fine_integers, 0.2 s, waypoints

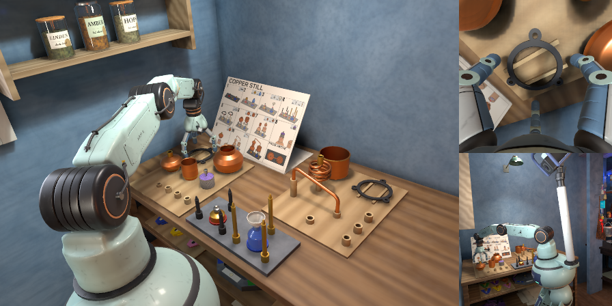R 387 -578 831, 0 1 -100, 85 52 0, 121, tips 0 -69 146, 59 34 147, -59 34 146. Base. Camera -579 149 1472, 64 -59 -49, -71 -70 -8
38721,-57819,83080,-15285,-27372,-113,12145,0,-6907,14639,5946,3427,14663,-5941,3406,14642,0,0,0

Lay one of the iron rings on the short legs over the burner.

38456,-57805,82271,-15323,-27383,-116,12172,0,-6918,14606,5969,3427,14622,-5968,3425,14636,-32,18,-4
